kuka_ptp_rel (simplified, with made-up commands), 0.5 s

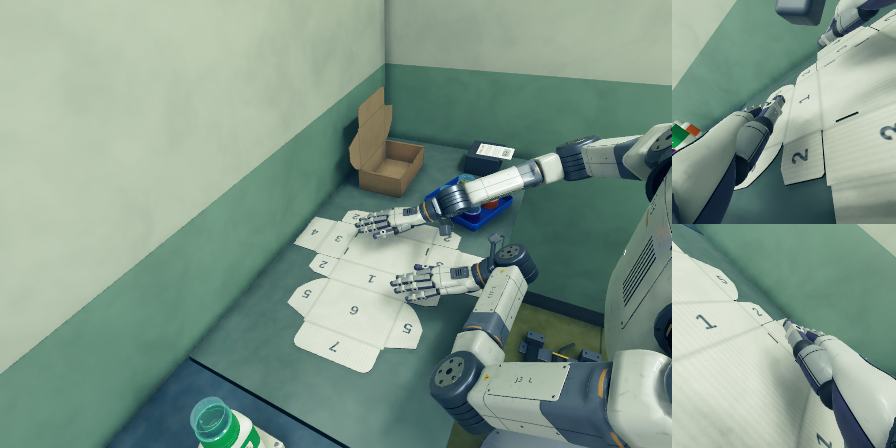R joints 34 53 -59 95 22 -23 42, 606 -243 796, 34 13 -93, 87 34 36, 29, tips 55 104 74, 26 142 100, 4 153 102, -18 145 97, -39 121 88. L joints 41 -5 -93 90 -14 -112 103, 435 -102 797, 33 12 -93, -88 -32 -35, 28, tips 55 -104 74, 26 -141 100, 4 -154 102, -17 -144 98, -40 -120 88. Torso joints 701. Base. Camera 283 508 1564, 43 -64 -64, -87 -49 -9

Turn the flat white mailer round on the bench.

R: PTP_REL {A1 -3.87, A2 -4.18, A3 1.19, A4 -6.69, A5 -4.61, A6 4.72, A7 0.31}
R: GRIP(28.4)
L: PTP_REL {A1 -7.05, A2 -0.12, A3 2.62, A4 -7.00, A5 -7.42, A6 7.21, A7 -0.64}
L: GRIP(28.9)
